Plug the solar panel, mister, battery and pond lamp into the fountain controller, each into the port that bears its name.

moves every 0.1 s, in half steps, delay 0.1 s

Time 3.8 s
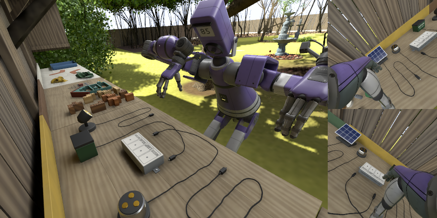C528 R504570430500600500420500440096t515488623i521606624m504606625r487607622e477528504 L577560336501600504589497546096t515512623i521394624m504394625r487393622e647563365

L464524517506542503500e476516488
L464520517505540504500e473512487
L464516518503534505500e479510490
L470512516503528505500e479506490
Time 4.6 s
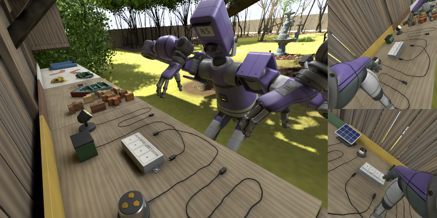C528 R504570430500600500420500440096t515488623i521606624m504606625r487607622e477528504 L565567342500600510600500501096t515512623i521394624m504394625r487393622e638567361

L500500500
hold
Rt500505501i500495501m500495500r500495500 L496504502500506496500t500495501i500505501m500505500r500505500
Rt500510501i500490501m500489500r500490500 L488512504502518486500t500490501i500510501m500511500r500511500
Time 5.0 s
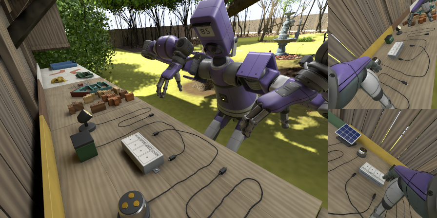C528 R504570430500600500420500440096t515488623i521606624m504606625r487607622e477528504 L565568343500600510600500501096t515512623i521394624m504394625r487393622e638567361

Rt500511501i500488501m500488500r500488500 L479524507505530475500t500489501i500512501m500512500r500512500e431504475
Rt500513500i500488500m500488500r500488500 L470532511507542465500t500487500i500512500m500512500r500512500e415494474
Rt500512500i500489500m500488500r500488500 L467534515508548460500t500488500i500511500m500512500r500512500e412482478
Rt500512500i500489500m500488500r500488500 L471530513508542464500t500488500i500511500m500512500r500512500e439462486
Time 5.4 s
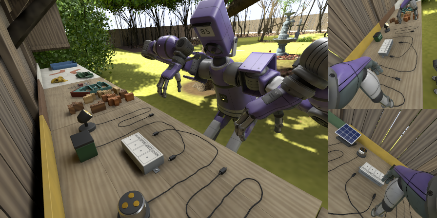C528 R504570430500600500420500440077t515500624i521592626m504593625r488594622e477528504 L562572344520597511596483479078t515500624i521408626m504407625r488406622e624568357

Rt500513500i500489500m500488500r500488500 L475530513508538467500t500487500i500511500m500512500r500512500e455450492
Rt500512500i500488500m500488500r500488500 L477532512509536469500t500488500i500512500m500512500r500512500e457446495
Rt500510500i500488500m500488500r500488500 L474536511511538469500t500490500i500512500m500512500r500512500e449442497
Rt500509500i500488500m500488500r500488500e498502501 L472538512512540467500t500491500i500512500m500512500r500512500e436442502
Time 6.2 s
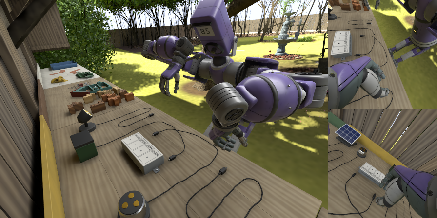C528 R504570430500600500420500440027t515526625i521567626m504568625r488568622e477528504 L551588350570572498545454423027t515474625i521433626m504432625r488431622e593546357

Rt500501500i500499500m500499500 L470576516532514517500t500499500i500501500m500501500e463530503
Rt500501500 L480568510526494545500t500499500i500499500e535532484
Ri500502500 L494554505520482560500e586530474
L501538502514476562500e612528476
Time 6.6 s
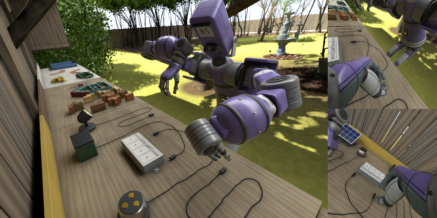C528 R504570430500600500420500440023t515527624i521565625m504566625r488567622e477529504 L543605354562578505537477410023t515473624i521435625m504434625r488433622e584551358

L503528501507476557500
L504522500502478548500
L504516500501482538500
L506518499501488529500
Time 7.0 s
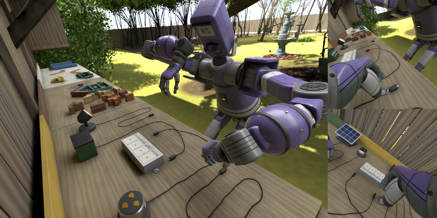C528 R504570430500600500420500440023t515527624i521566625m504566625r488567622e477528504 L542612355523596518556502417023t515473624i521434625m504434625r488434622e606556354

L502510499501494515500
L502504499501498506500
L500500500
hold
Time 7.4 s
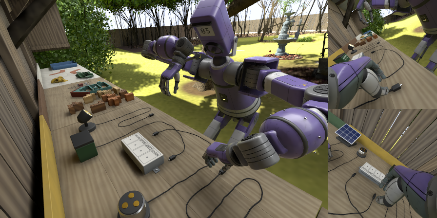C528 R504570430500600500420500440023t515527624i521566625m504566625r488567622e477528504 L542615355509598520559511420023t515473624i521434625m504434625r488434622e613559355

hold
L507510505
L514522511
L520532512
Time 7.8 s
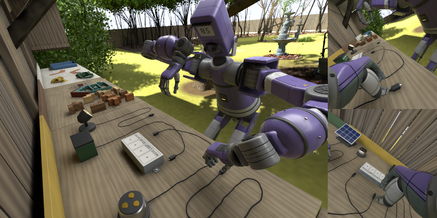C528 R504570430500600500420500440023t515527624i521566625m504566625r488567622e477528504 L542615355509598520559511420023t515473624i521434625m504434625r488434622e614559355

L521534514
L517532511
L511528508499500498500t500498500i500502500m500502500r500502500
L505522504t500494499i500504499m500502499
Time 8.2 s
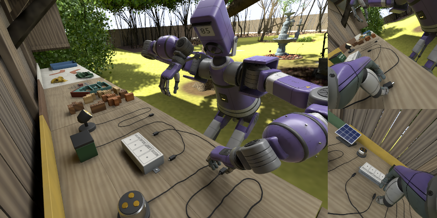C528 R504570430500600500420500440023t515527624i521566625m504566625r488567622e477528504 L546623358509598520559511420023t515473624i521434625m504434625r488434622e618561355

L503518501t500498500i500502500m500501500
L502510499t500493498i500504499m500502499
Lt500501500i500499500m500500501
Lt500500501i500502500m500502500r500503500
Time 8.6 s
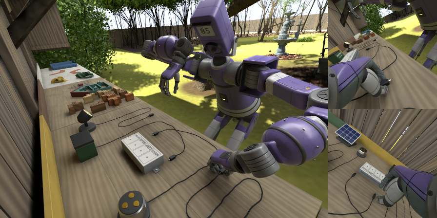C528 R504570430500600500420500440023t515527624i521566625m504566625r488567622e477528504 L547626358510598519559510420017t515468624i521437625m504436625r488435622e618562355

Lt500499501i500503500m500504500r500505500
Lm500505500r500505500
Lt500496500i500504500m500505500r500505500
Lt500495499i500502500m500501500r500504500
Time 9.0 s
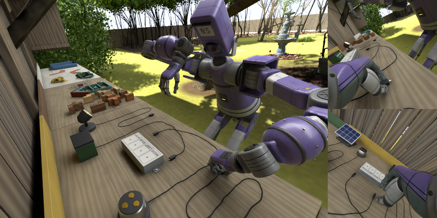C528 R504570430500600500420500440023t515527624i521566625m504566625r488567622e477528504 L547626358510598519559510420013t515467624i521439625m504439625r488440622e618562355

Lt501485495i500507497m500503498
Lt503475489i499513494m500506496
Lt503473488i499515494m500508496
Lt503475489i499516494m501509496r500501500
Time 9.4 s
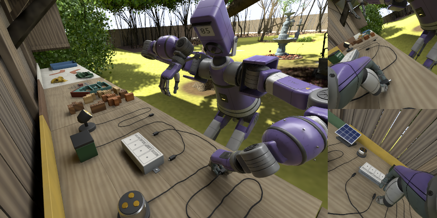C528 R504570430500600500420500440023t515527624i521566625m504566625r488567622e477528504 L547626358510598519559510420010t515464624i521440625m504439625r488444622e618563355

Lt502476490
Lt503475489
Lr500501500
hold
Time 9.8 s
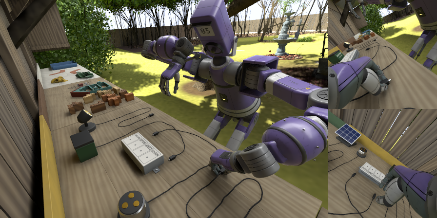C528 R504570430500600500420500440023t515527624i521566625m504566625r488567622e477528504 L547626358510598519559510420009t516464624i521439625m505439625r488444622e618563355

L498496501
L496474502499498503500
L493446504495498507500
L483424511483500520500e537470506
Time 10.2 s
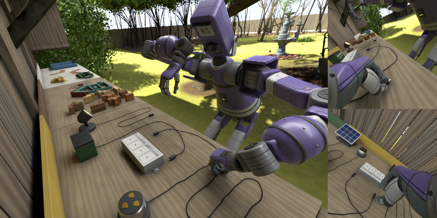C528 R504570430500600500420500440023t515527624i521566625m504566625r488567622e477528504 L547624359509598519560510420009t516464624i521439625m505439625r488444622e619562355

L470410520473500534500
L456410527466498542500
L440418531464498543500
L426434536467498540500
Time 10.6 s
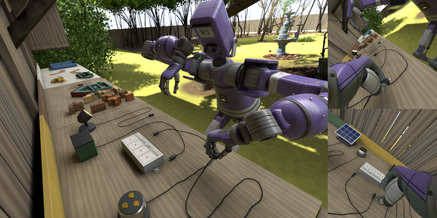C528 R504570430500600500420500440023t515527624i521566625m504566625r488567622e477529504 L540606362486599500558508419009t516463623i521439625m505439625r488445622e628557357

L416446539470498538500
L411456541470498538500e470482493
L404464545470498538500e455476492
L399476545473498534500
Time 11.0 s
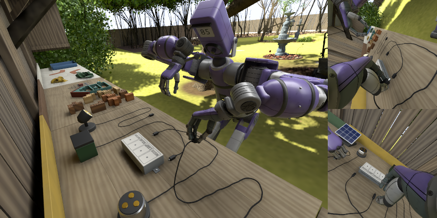C528 R504570430500600500420500440023t515527624i521566625m504566625r488567622e477528504 L521593369459588476558505419009t516463623i521439625m505439625r488445622e625554357

L395486545474498533500
L394492543474498533500
L393500546475500531500
L391510547475500531500
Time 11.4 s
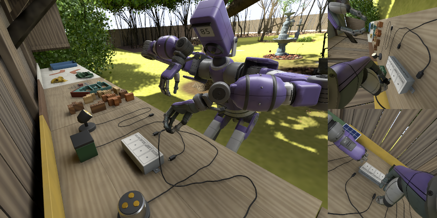C528 R504570430500600500420500440023t515527624i521566625m504566625r488567622e477528504 L497588378439568459558503419009t516463623i521439625m505439625r488445622e609550355

L391520545475498531500
L394530543476496533500
L405540538476496533500
L421552530475496531500
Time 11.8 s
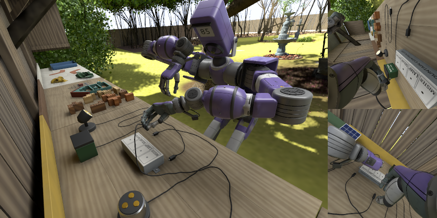C528 R504570430500600500420500440023t515527624i521566625m504566625r488567622e477528504 L473590388427544449558502419009t516463623i521439625m505439625r488445622e587562357

L441556521477496525500
L465552511484498517500
L484544504491498509500
L496530500
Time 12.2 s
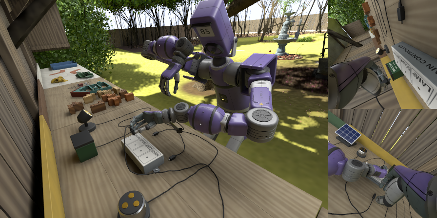C528 R504570430500600500420500440023t515527624i521566625m504566625r488567622e477528504 L460599393421522442559501419009t516463623i521439625m505439625r488445622e576582364

hold
hold
L500502500500500500500
hold
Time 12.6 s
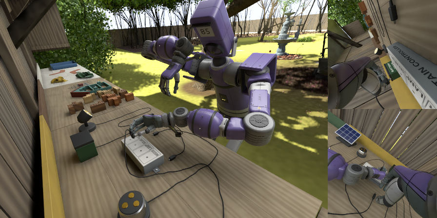C528 R504570430500600500420500440023t515527624i521566625m504566625r488567622e477528504 L459602394421520441560500420009t516463623i521439625m505439625r488445622e575586365

hold
hold
hold
L499510498499500503500
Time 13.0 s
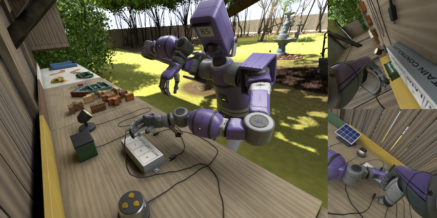C528 R504570430500600500420500440023t515527624i521566625m504566625r488567622e477528504 L459603394421519441560500420009t516463623i521439625m505439625r488445622e575586365

L499520498497500504500
L500524500496500505500
L500526500496500505500
L501524497497500504500
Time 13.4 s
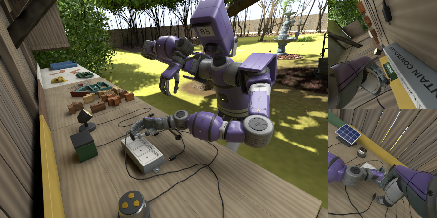C528 R504570430500600500420500440023t515527624i521566625m504566625r488567622e477528504 L459606393421517441560500420009t516463623i521439625m505439625r488445622e576590367

L502520499
L500516500
L500514500
L500512500
